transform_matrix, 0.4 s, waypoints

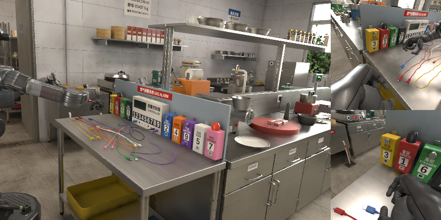R 576 -315 86, 9 49 -86, 98 -19 0, 12, tips 17 28 107, 17 67 108, 6 43 74, -10 40 66, -21 39 60. L 575 -17 134, -47 -47 -74, -71 70 0, 13, tips 15 -27 124, 15 -66 125, 6 -44 74, -10 -41 66, -21 -39 59. Base. Camera -877 -1595 526, 88 42 -21, 44 -89 6
right matrix: 0.164 0.982 0.092 0.576 0.848 -0.188 0.495 -0.315 0.503 -0.004 -0.864 0.086; gripper: 0.012; thumb: 0.017 0.028 0.107; index: 0.017 0.067 0.108; middle: 0.006 0.043 0.074; ring: -0.010 0.040 0.066; little: -0.021 0.039 0.060
left matrix: -0.522 -0.710 -0.473 0.575 -0.528 0.705 -0.474 -0.017 0.669 0.002 -0.743 0.134; gripper: 0.013; thumb: 0.015 -0.027 0.124; index: 0.015 -0.066 0.125; middle: 0.006 -0.044 0.074; ring: -0.010 -0.041 0.066; little: -0.021 -0.039 0.059
base: 0.000 0.000 0.000

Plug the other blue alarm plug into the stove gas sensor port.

right matrix: 0.168 0.981 0.099 0.583 0.849 -0.195 0.492 -0.276 0.502 0.002 -0.865 0.001; index: 0.017 0.066 0.107; middle: 0.006 0.044 0.073; little: -0.022 0.040 0.059
left matrix: -0.523 -0.709 -0.473 0.575 -0.528 0.705 -0.474 -0.017 0.669 0.002 -0.743 0.134; index: 0.015 -0.067 0.125; middle: 0.006 -0.043 0.074; little: -0.021 -0.039 0.060
